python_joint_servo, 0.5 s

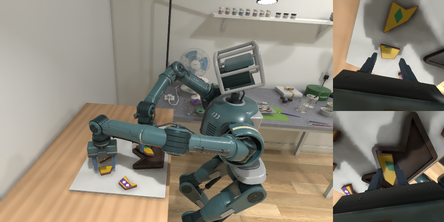R joints 126 -9 -122 75 -43 70 -73, 437 89 56, 0 0 -100, -67 -74 0, 35. L joints 113 23 -124 58 -59 82 -53, 598 214 51, 0 0 -100, -98 -19 0, 61. Torso joints 268. Base. Camera 383 867 695, -4 -87 -49, -100 2 6
right.servo_j([2.196, -0.151, -2.126, 1.316, -0.749, 1.221, -1.280])
right.gripper.move(0.035)
left.servo_j([1.977, 0.394, -2.162, 1.007, -1.024, 1.439, -0.917])
left.gripper.move(0.061)
torso.move(0.268)
base.move(0.000, 0.000, 0.000)

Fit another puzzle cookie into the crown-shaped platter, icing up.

right.servo_j([2.167, -0.158, -2.142, 1.324, -0.769, 1.189, -1.272])
right.gripper.move(0.031)
left.servo_j([1.946, 0.398, -2.166, 1.019, -1.039, 1.403, -0.909])
left.gripper.move(0.054)
